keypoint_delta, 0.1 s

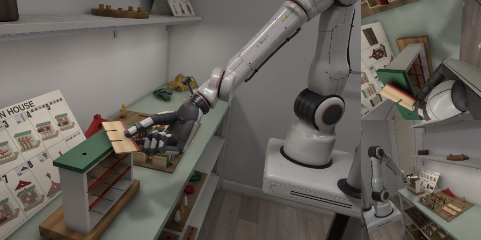R -107 328 660, -89 0 -45, 0 100 0, 0, tips 21 57 176, 23 76 178, 9 62 96, -14 57 86, -30 57 77. Base. Camera 1427, 3 38 92, 100 -7 0

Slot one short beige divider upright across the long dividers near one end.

R513489482504497492503497492t502517494i503484494m500500497r500501497l500501498 B500500500
